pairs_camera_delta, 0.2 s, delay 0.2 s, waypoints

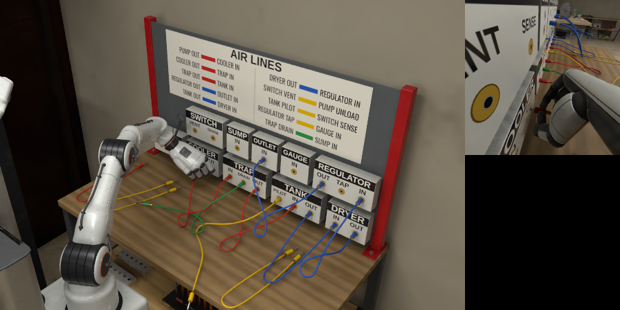R -109 72 2131, 35 55 76, 71 38 -60, 1, tips 24 47 155, 27 75 157, 9 64 89, -15 61 80, -31 59 73. Base. Camera 1251, 0 -85 -53

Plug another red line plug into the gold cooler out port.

position x=+11 y=-8 z=+12 rotation rx=-0.1 ry=-0.3 rz=-0.4 grip=-1 thumb thumb_x=+4 thumb_y=+21 thumb_z=-10 index index_x=+4 index_y=-19 index_z=-12 middle middle_x=+0 middle_y=-1 middle_z=+1 ring ring_x=+0 ring_y=+0 ring_z=+0 little little_x=+1 little_y=+0 little_z=+0 | base forward=+0 left=+0 turn_left=+0.0
